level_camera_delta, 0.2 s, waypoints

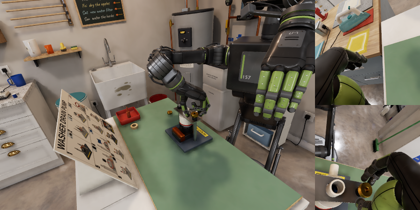R 95 337 510, 1 100 -2, 100 -1 8, 31, tips 15 24 124, 24 70 126, 7 70 125, -10 40 66, -21 39 60. L 220 192 316, 0 100 0, 65 0 76, 96, tips 15 12 123, 21 -106 124, 4 -106 125, -13 -107 122, -28 -104 102. Base. Camera 496, -6 49 87, 99 12 0

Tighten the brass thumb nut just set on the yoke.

R501501500501449501501t500500500i501500500m500500500r500500500l500500500 L501500500 B500500500
